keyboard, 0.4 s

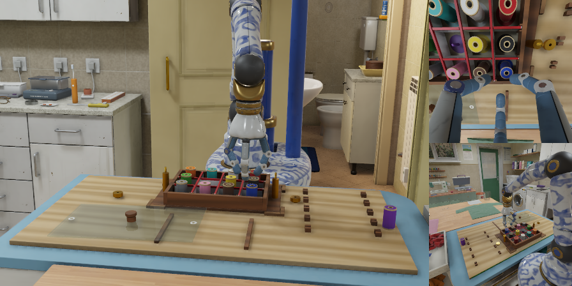R 82 393 1237, 0 100 2, 78 1 -63, 39, tips 0 -28 146, 24 13 146, -23 14 146. Base. Camera 501, 0 25 97, 100 -1 0

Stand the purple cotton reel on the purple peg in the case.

> d89 r1 s32 z3 thumb 0 0 1
